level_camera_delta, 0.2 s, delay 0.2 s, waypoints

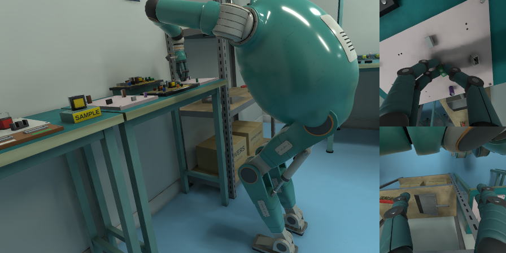R 369 -86 1343, 0 100 1, -62 1 -79, 126, tips 0 -75 146, 12 74 147, -12 74 147. L -56 119 1317, 0 100 1, -50 -1 87, 6, tips 0 10 146, 12 -16 146, -12 -10 147. Base. Camera 949, -4 29 96, 99 12 0

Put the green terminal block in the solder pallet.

R499499500499500500500 L500492500500500500494t500494496i500500500m500507497 B500500500
